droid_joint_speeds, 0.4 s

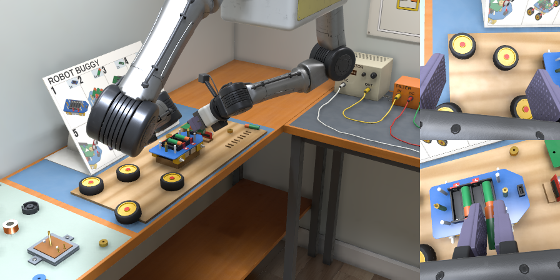R joints -7 18 -63 105 -48 -70 -101, 292 -45 973, 79 -5 -62, -6 -100 -1, 12. L joints -5 55 -58 125 -32 -51 -100, 311 224 1038, 78 -17 -61, -21 -98 0, 94. Torso joints 639. Base. Camera -602 1199 1672, 51 -74 -44, -83 -56 -1

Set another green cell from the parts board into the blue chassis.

[0.26, -0.28, -0.02, -0.34, 0.15, 0.10, -0.15, 1.00, 0.00, 0.00, 0.00, 0.00, 0.00, 0.00, 0.00, 0.00, 0.000, 0.000, 0.000, 0.000]
